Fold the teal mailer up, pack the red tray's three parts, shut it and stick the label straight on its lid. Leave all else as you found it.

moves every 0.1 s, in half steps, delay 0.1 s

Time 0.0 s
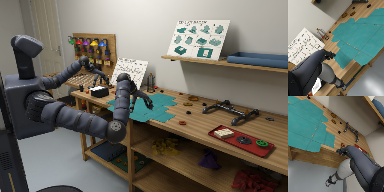C519 R494618527500600500585500553096t515488623i521606624m504606625r487607622l472604602e469608443 L419610627500600500415500447096t515512623i521394624m504394625r487393622l472396602e331605630

hold
R500496500 L500496500
R500490500e500490500 L500490500e500490500
R500478500e500478500 L500480500e498478501
R500468500e499468498 L500470500e498468501
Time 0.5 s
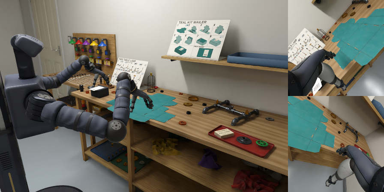C519 R494616527500600500585500553096t515488623i521606624m504606625r487607622l472604602e469608443 L419609627500600500415500447096t515512623i521394624m504394625r487393622l472396602e332604630

R499460498e500462500 L498460499e500462500
R499452498e501456502 L499452498e504458501
R500450500e501456502 L500450500e504456501
R500452500e501456502 L500452500e502456499
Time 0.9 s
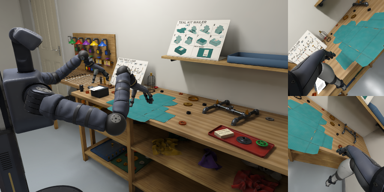C519 R494607527500600500585500553096t515488623i521606624m504606625r487607622l472604602e469600443 L419600627500600500415500447096t515512623i521394624m504394625r487393622l472396602e332596630

R500454500e500454500 L500452500e500454500
R498456501e500454500 L500456500e500454500
R500458500e500456500 L500456500e500456500
R500458500e500458500 L500456500e500458500
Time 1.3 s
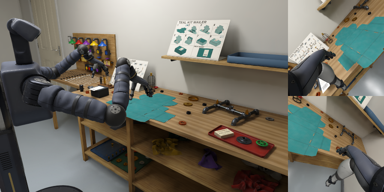C519 R494598527500600500585500553096t515488623i521606624m504606625r487607622l472604602e469590444 L419591627500600500415500447096t515512623i521394624m504394625r487393622l472396602e332586630

R500456500e500456500 L500456500e500456500
R500454500e500456500 L500456500e500456500
R499456498e499456498 L500458500e498456501
R499458498e499458498 L500458500e500458500
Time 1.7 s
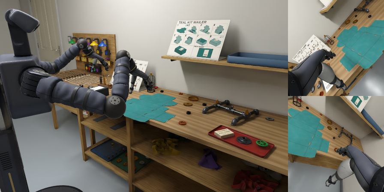C519 R494588527500600500585500553096t515488623i521606624m504606625r487607622l472604602e469580444 L419580627500600500415500447096t515512623i521394624m504394625r487393622l472396602e332577630

R500458500e500458500 L500456500e500458500
R500456500e500458500 L500456500e500458500
R500456500e500458500 L500458500e500458500
R500458500e500458500 L499458498e498458501
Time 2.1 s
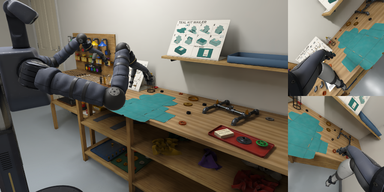C519 R494580527500600500585500553096t515488623i521606624m504606625r487607622l472604602e469571444 L419572627500600500415500447096t515512623i521394624m504394625r487393622l472396602e332568630

R500458500e500458500 L499458498e500458500
R500458500e500458500 L500458500e500458500
R500460500e499460498 L500460500e498460501
R500460500e500460500 L500460500e498460501
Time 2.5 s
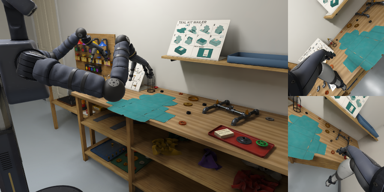C519 R494571527500600500585500553096t515488623i521606624m504606625r487607622l472604602e469562444 L419563627500600500415500447096t515512623i521394624m504394625r487393622l472396602e332559630

R500462500e499460498 L498460501e500460500
R500466500e499462498 L498464501e496462499
R499474498e496468495 L500474500e494466500
R499486498e497480497 L500486500e496478499
